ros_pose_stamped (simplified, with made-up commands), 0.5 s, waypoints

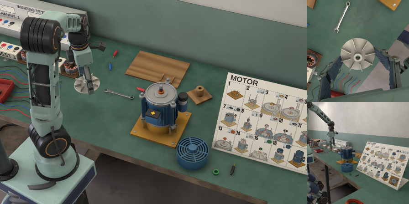R 370 123 164, 1 0 -100, -60 -80 0, 98. Camera -557 -752 1358, 58 36 -73, 51 -86 -2
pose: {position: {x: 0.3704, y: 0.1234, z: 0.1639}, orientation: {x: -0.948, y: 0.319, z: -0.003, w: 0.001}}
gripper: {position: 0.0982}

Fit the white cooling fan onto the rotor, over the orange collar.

pose: {position: {x: 0.3937, y: 0.0277, z: 0.2513}, orientation: {x: -0.948, y: 0.319, z: -0.002, w: -0.001}}
gripper: {position: 0.0881}
